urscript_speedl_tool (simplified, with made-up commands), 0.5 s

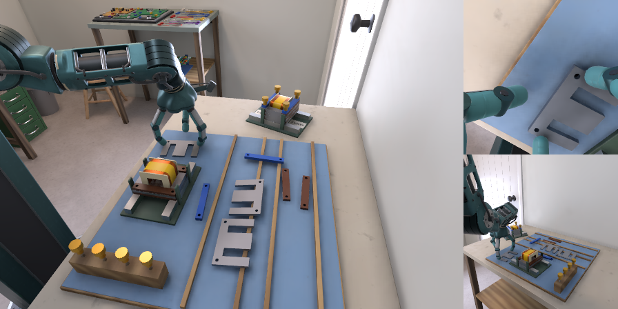R -143 424 598, 0 100 2, -8 2 -100, 74, tips 0 -23 147, 48 28 152, -49 28 152. Base. Camera 455, -2 64 77, 100 3 0

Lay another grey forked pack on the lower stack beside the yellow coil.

speedl(in_tool([0.000, -0.001, -0.034, 0.00, 0.00, 0.00]), a=5)
rq_move(154)
set_thumb([0.000, 0.000, 0.000])
set_index([0.000, 0.000, 0.000])
set_middle([0.000, 0.000, 0.000])
set_base([0.000, 0.000, 0.000])
